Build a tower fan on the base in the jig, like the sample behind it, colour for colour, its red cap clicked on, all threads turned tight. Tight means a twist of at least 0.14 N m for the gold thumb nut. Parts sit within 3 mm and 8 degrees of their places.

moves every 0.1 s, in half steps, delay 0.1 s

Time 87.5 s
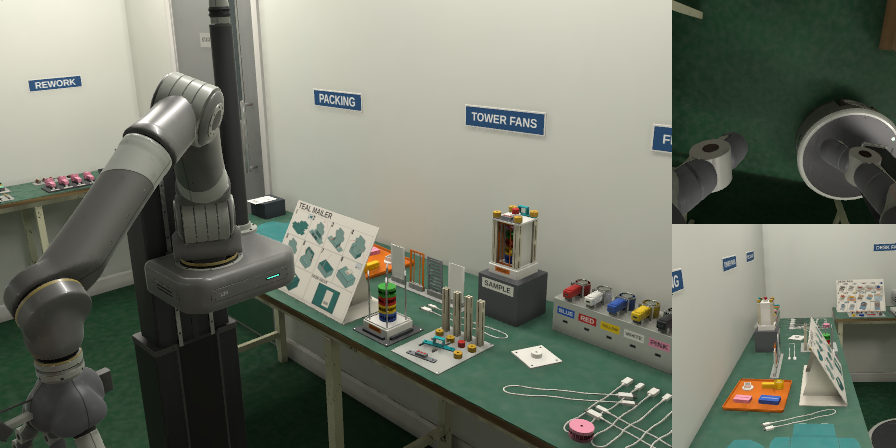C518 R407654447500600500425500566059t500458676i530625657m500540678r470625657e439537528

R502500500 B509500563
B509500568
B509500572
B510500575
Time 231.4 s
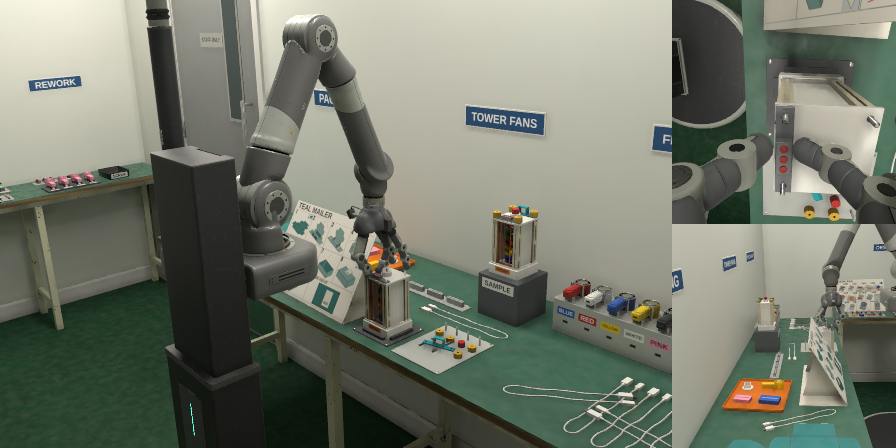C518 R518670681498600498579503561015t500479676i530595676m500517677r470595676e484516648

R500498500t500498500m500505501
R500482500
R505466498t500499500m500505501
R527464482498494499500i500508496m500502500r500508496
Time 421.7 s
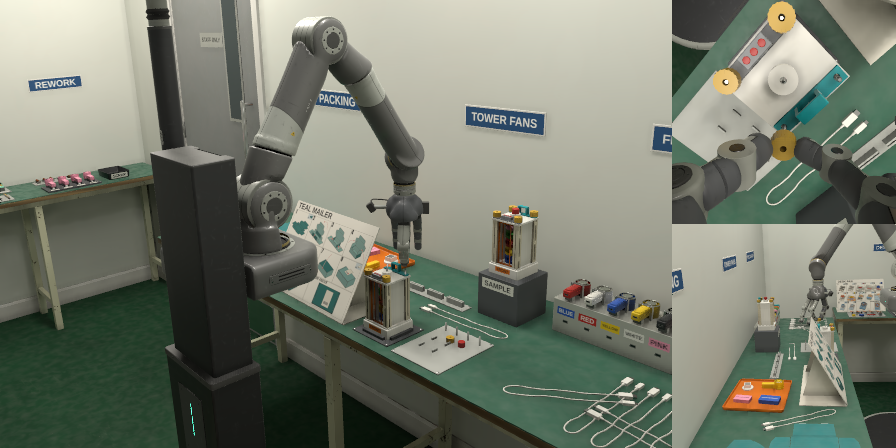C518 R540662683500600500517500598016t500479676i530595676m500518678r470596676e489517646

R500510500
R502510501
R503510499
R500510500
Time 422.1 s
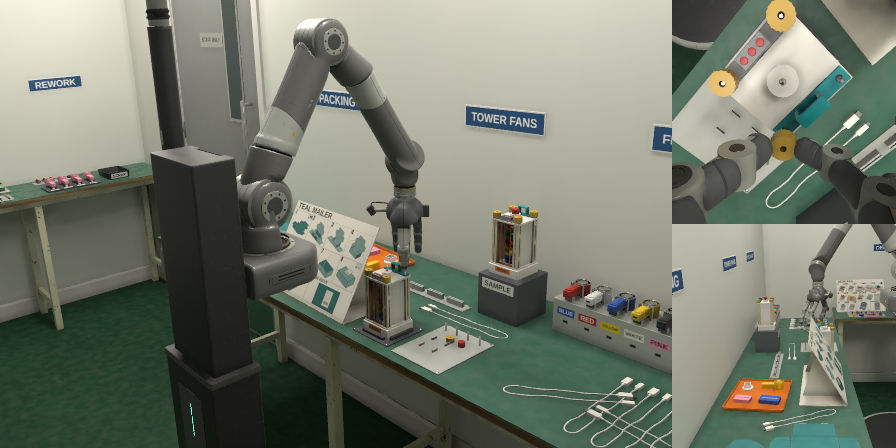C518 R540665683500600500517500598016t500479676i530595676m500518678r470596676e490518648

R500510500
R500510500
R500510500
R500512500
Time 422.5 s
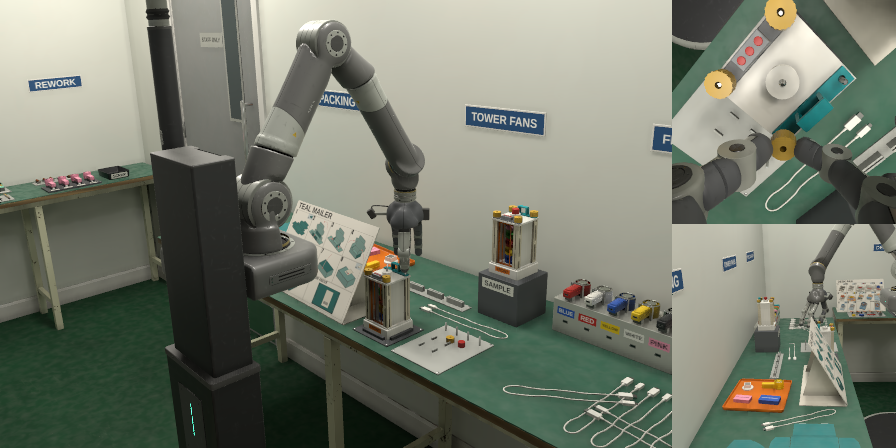C518 R540667683500600500517500598016t500479676i530595676m500518678r470596676e491519648

R500512500
R500510500
R501508498
hold
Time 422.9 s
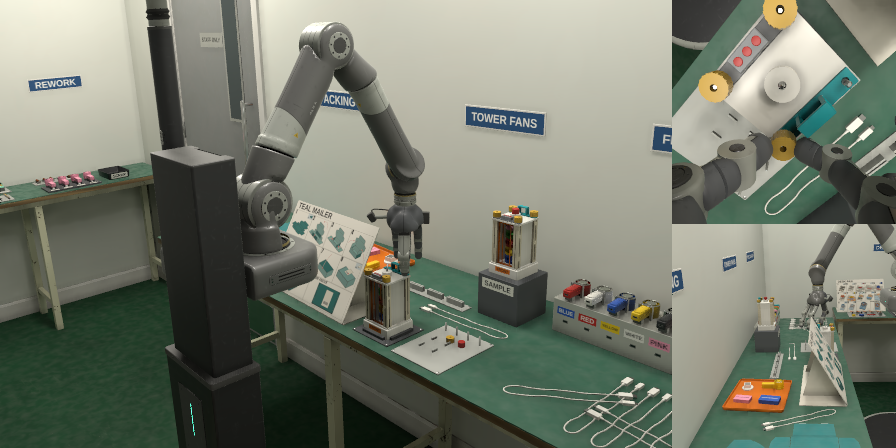C518 R540670683500600500517500598016t500479676i530595676m500518678r470596676e493520650

hold
R500502500501540498500
R500502500501580498500
R500502500500592500500
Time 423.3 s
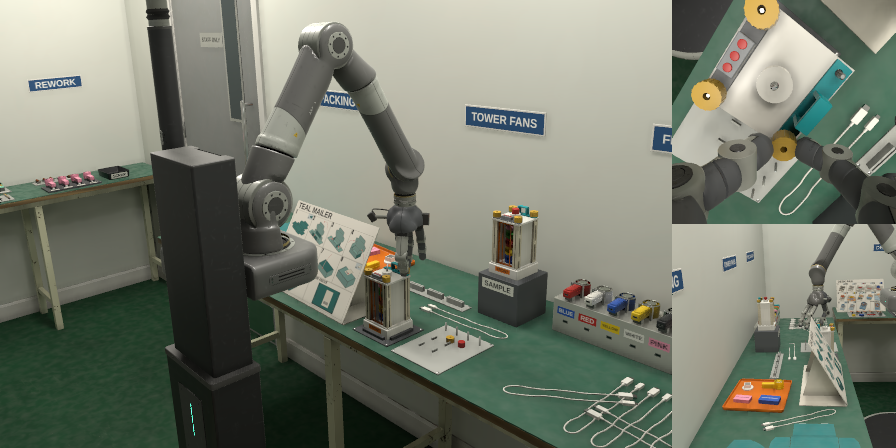C518 R540670682500600500537500593016t500479676i530595676m500518678r470596676e492520651

R500502500500594500500
R500502500500596500500
R500502500500596500500
R500502500500596500500
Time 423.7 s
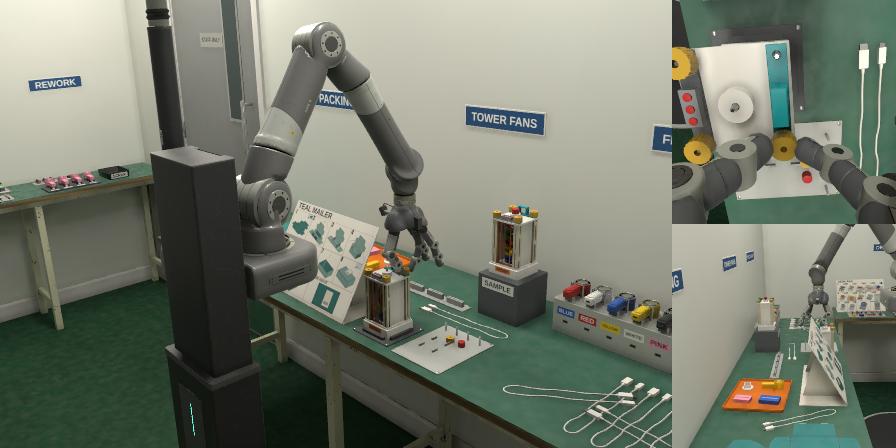C518 R540670682500600500585500553016t500479676i530595676m500518678r470596676e488521656

R500502500500588500500
R499500502500554500500
hold
R500502500500504500500
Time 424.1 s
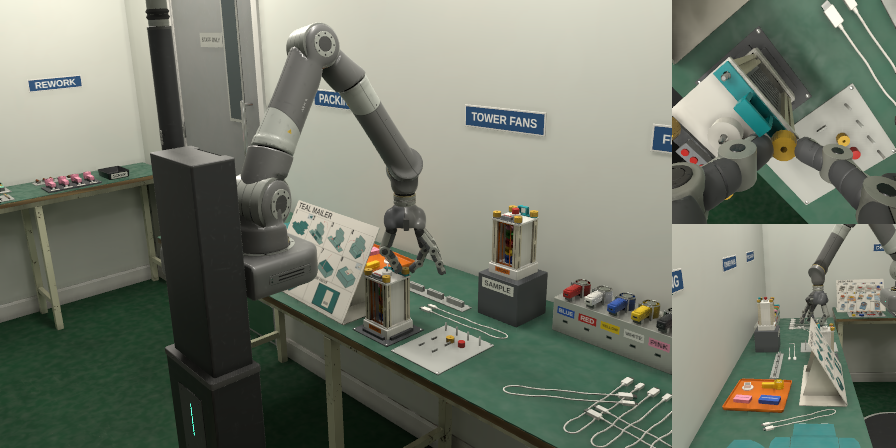C518 R540670682500600500600500496016t500479676i530595676m500518678r470596676e485521660

hold
hold
Rt500507497m500490497r500499500
R499502502500492500500t500502499m500497499r500499500
R499502502500456500500t500499500m500501500r500501500
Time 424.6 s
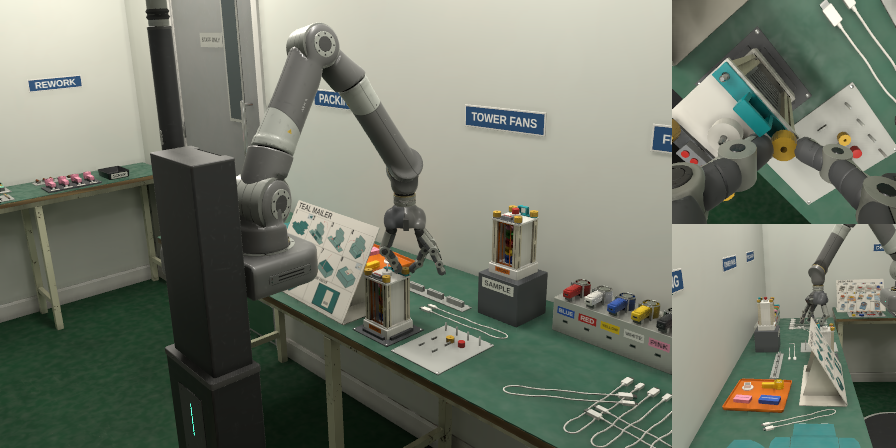C518 R540670682500600500600500495016t500479676i530595676m500518678r470595676e485522661

R502502501500418500500t500498500m500502500r500501500
R502500501500402500500t500496500m500503500
R500500500500400500500
R500500500500400500500
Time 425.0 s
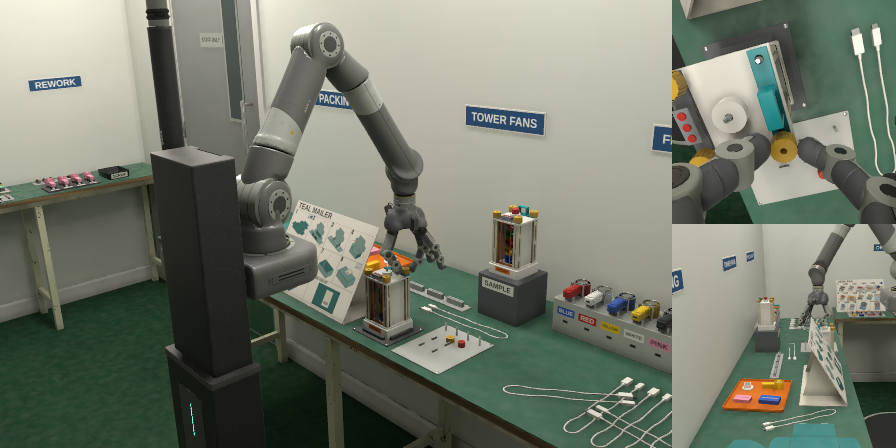C518 R540670683500600500589500545021t500477676i530595676m500521678r470596676e488521656

R501500498500400500500i500509496r500508496
R501500498500400500500i500518490r500516491
R500500500500406500500i500519489r500517490
R500498500500442500500i500516489r500515490
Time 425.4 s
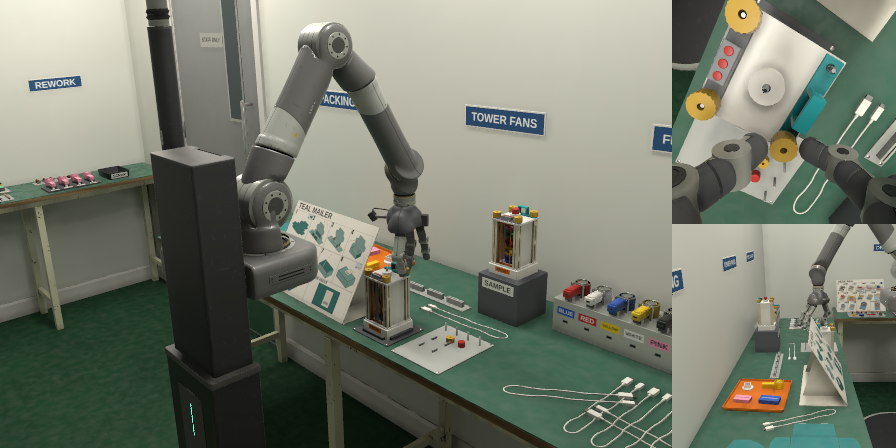C518 R540670683500600500531500595025t500475676i530603672m500523678r470603673e493520650

Ri500513490r500512491
Ri500509492r500510492
Ri500506495r500507494
Rt500504500m500495500r500504496
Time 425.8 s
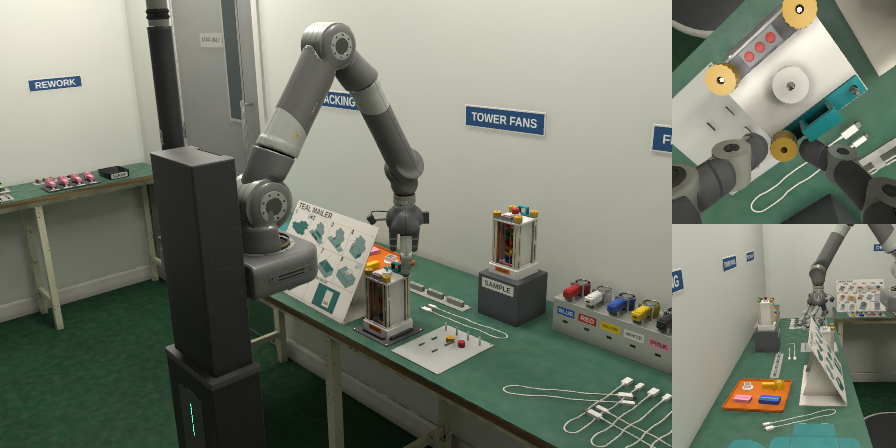C518 R540670683501600500506500600025t500475676i530621660m500523678r470620661e494520648

Rt500505500m500494500r500502498
R500500500499508502500
R500500500499544502500t500501499m500496498e489502519
R500502500500580500500t500504498i500496503m500491496r500501499
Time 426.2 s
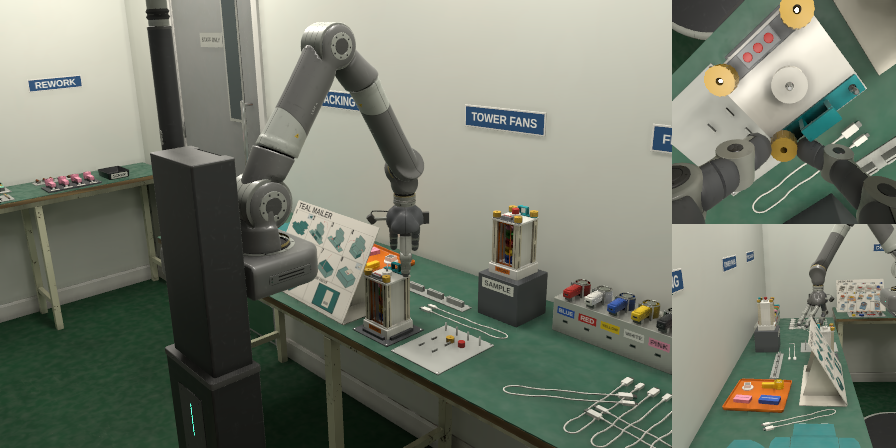C518 R540670683500600500509500600019t500478676i530624657m500520679r470621660e494520648

R499500502500596500500t500508497i500493506m500485494r500496503
R500500500500602500500t500509497i500492506r500492506
R501500498500602500500t500510497i500492506m500486495r500492506
R498500499500600500500i500492506r500495503
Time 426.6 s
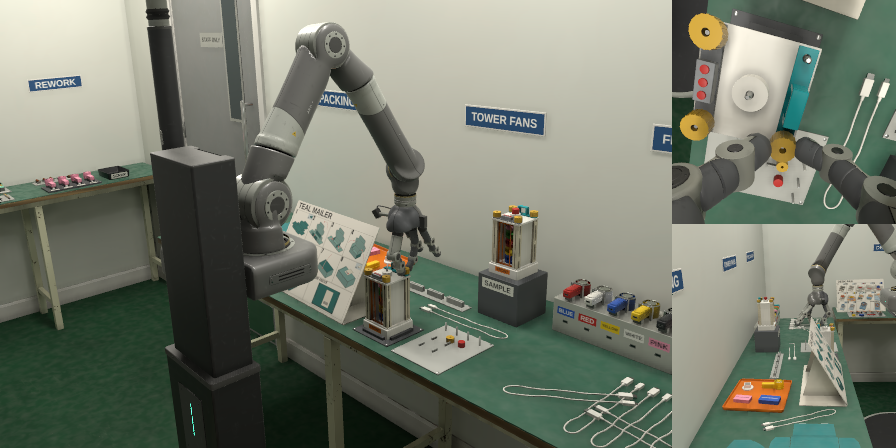C518 R540670683500600500570500571017t500478676i530618662m500518678r470615666e490521654

R500500500498600499500i500492505r500499501
R500498500498592499500t500509497i500492505r500501499
R500498500500556500500i500492505r500502498
R500500500i500492505
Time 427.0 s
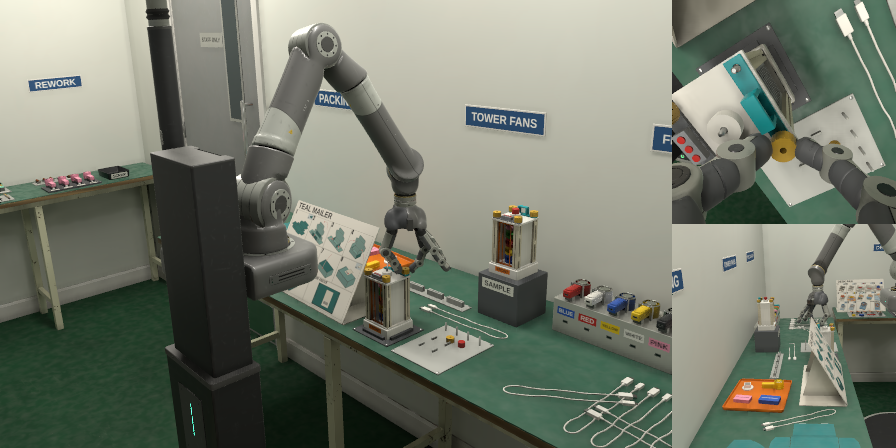C518 R540670683500600500599500511017t500478676i530610668m500518678r470606672e485522661

R500500500500502500500i500492505
Ri500492504r500505497
hold
Rt500507498i500498501m500489496r500504498
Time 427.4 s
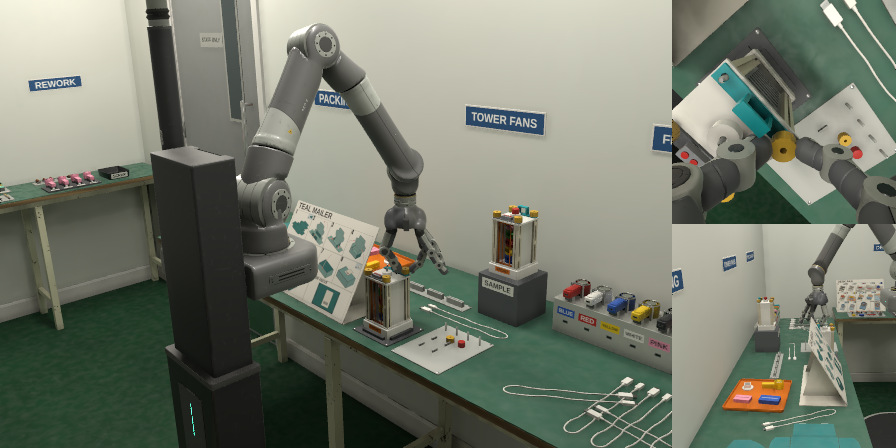C518 R540670683500600500600500495017t500478676i530600674m500518678r470602674e485522661

Rt500502499i500502499m500496499r500499501
R500500500500492500500t500499500i500503499m500501500r500496502
R500500500500456500500t500498500i500503499m500502500
R500500500500420500500t500497500m500502500r500499501
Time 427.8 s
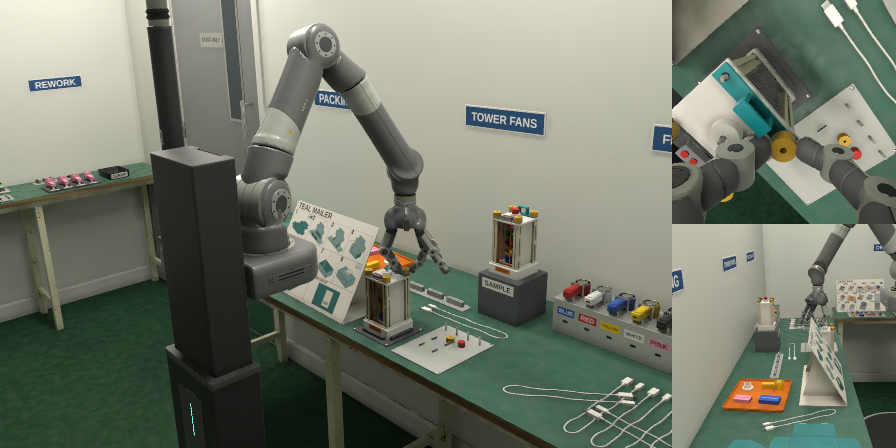C518 R540670683500600500600500497019t500477676i530598675m500519678r470604673e485522661

R501500498500404500500t500498500
R500498500500400500500i500504497m500502500r500509495
R500498500500398500500i500511493r500509494
R500500500500398500500i500515490r500512492
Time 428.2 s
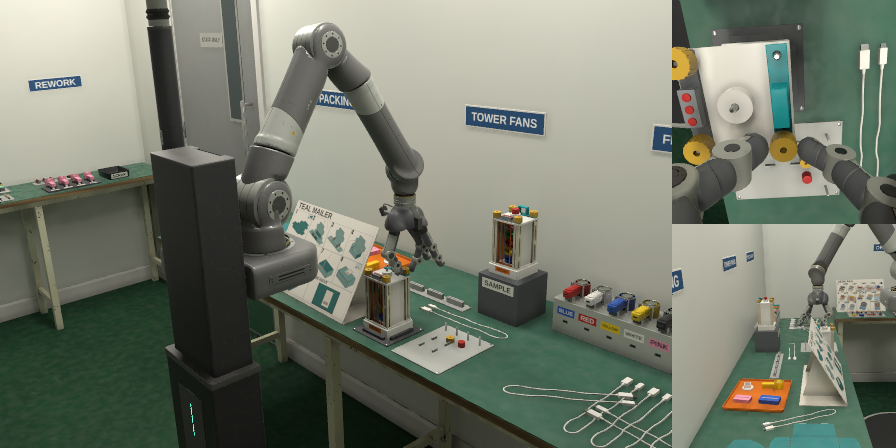C518 R540670683500600500579500562023t500475676i530601674m500521678r470601675e489521655

R500500500500400500500i500516489r500516489
R500500500499408502500i500513490r500515488
R500500500499444502500i500509493r500509493
R500500500500482500500r500505496
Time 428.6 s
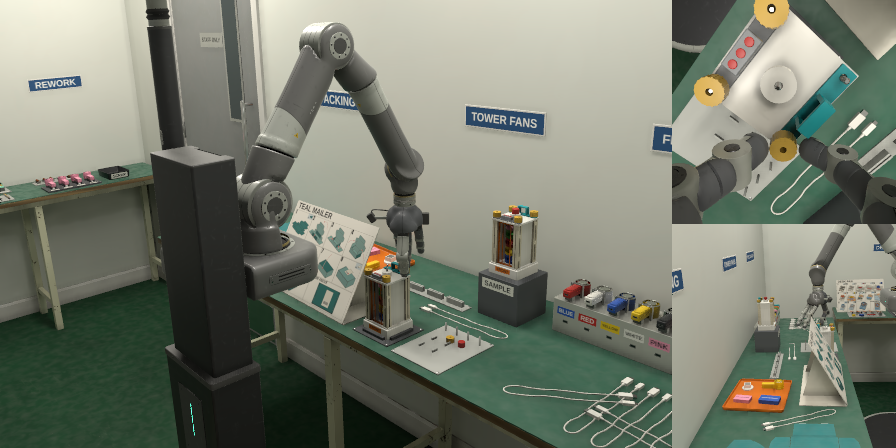C518 R540670683500600500514500599024t500475676i530619662m500522678r470618663e494520649

Ri500503497r500505496
Rr500505496
hold
Rt500504500m500495500
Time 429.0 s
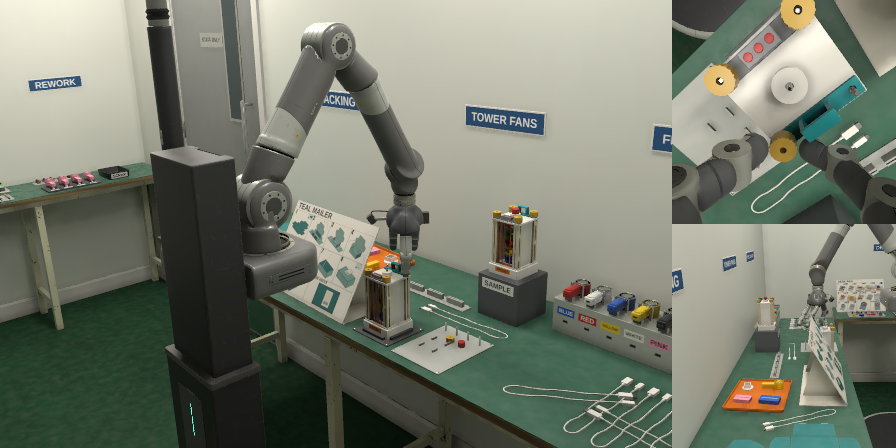C518 R540670683500600500506500600024t500475676i530624658m500522678r470623659e494520649

R501500498t500505500
R501500498502508501500m500495500
R500500500502544501500t500501499i500500501m500496498
R500500500500582500500t500504498i500497503m500490496r500496503
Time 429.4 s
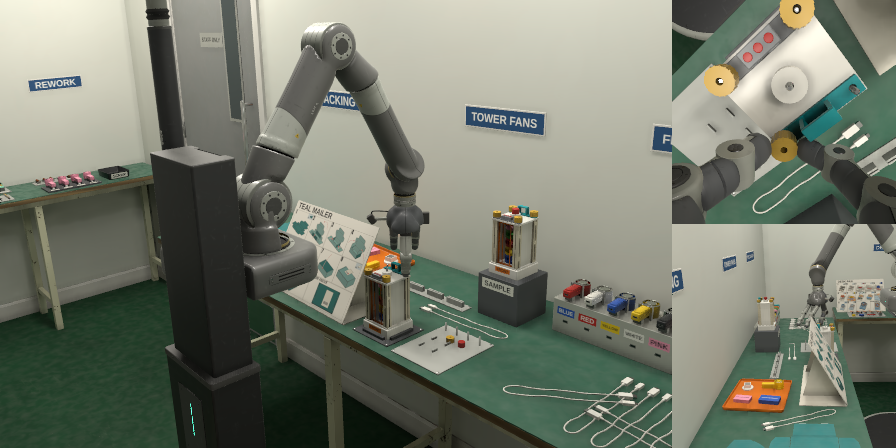C518 R540670683500600500509500600019t500478676i530624657m500520679r470625657e494520648

R500500500500598500500t500508497i500493506m500485494r500493506e476502532
R500500500500600500500i500493506r500493506
R498500499500600500500t500509497i500492506m500485495r500492506
R500500500500600500500t500509497i500492506r500492506
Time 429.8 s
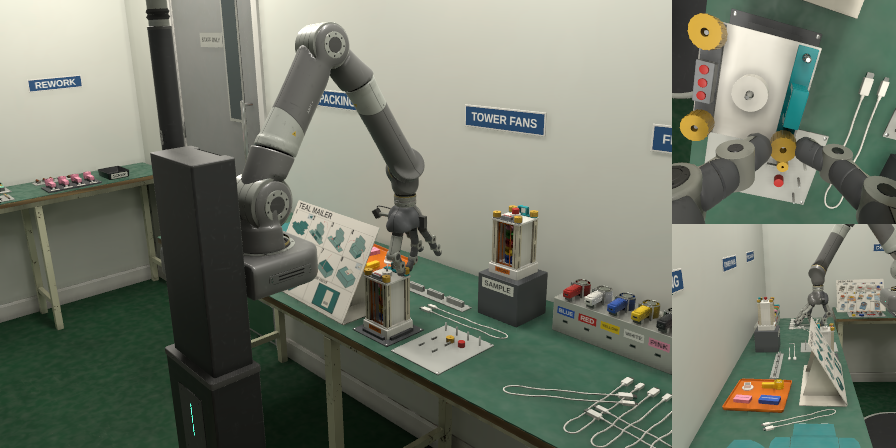C518 R540670683500600501571500571017t500478676i530619661m500518678r470619662e490521654

R500500500498600499500i500492506r500492506
R500498500498592499500i500492505r500492505
R500498500500556500500i500492505r500492505
R500500500i500492505r500492504
